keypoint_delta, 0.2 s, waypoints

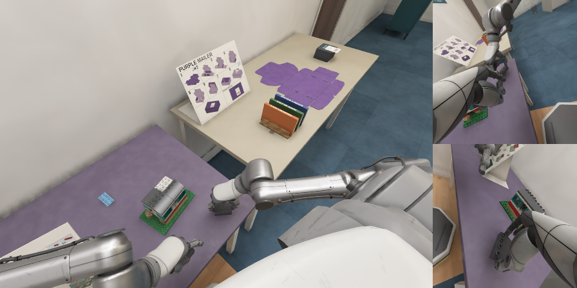R 23 731 321, 0 100 0, -100 0 -4, 38, tips 12 13 134, 17 87 136, 7 47 71, -10 44 63. L -91 651 123, 10 99 -3, -46 1 -89, 0, tips 27 -85 102, 31 -119 131, 5 -43 71, -11 -40 63. Base. Camera 778, 0 75 66, 100 0 0

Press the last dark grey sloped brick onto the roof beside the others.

R493460503484500504515500497t500517498i501483498m500500498r500501498 L500500500t500500500i500500500m500500499r500500500 B500500500
